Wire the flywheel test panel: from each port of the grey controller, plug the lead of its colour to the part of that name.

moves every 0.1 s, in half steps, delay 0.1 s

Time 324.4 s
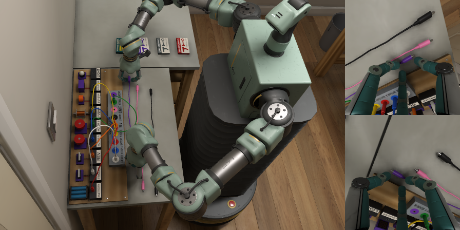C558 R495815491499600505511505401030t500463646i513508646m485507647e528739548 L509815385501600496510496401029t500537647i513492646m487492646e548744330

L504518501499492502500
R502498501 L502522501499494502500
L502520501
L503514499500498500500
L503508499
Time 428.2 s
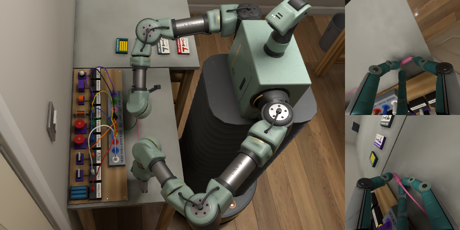C558 R505817477497562578503579438014t500469649i506503646m494503646e513739488 L515815372501600496507496400029t500538647i513492646m487492647e556738320

Rt500505501
Rt500507500
Rt500508499
Rt500508499
Rt500509498
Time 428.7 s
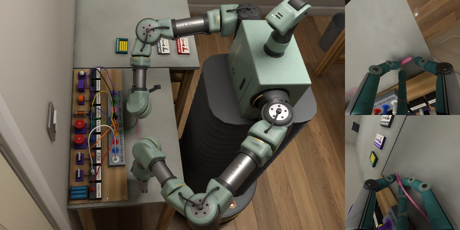C558 R505817478497562578503579438008t500479649i506504646m494504646e513739488 L515815372501600496507496400029t500538647i513492646m487492647e556738320

Rt500508498
Rt500509498i498498498m502499498
Rt500509498i498497498m502497498
Rt500509497i498496497m503496497
Rt500511496i497495497m503495497
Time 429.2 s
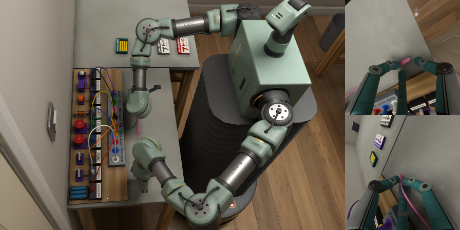C558 R505817478497562578503579438004t500484649i506505646m494505646e513739488 L515815372501600496507496400029t500538647i513492646m487492647e556738320

Rt500512495i497493497m504493497
R503498503
Rt500506497i499499500m501499500
Rt500508496i498499501m501499500
Rt500511494i497498500m501498499
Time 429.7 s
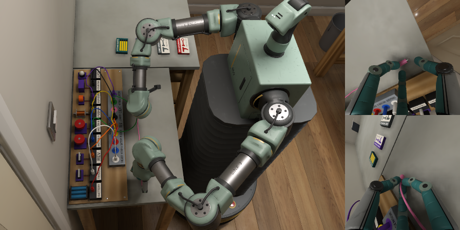C558 R505818478497562578503579438003t500488647i506505647m494505646e513739488 L515815372501600496507496400029t500538647i513492646m487492647e556738320

R501498503t500513493i496496499m502496499
Rt500513493i496494497m502493498
R501494503t500503498i496496497m503497498
R503488499494500500500t500507497i492493494m508494495
R502480494487500500500t500510495i488491492m512492492
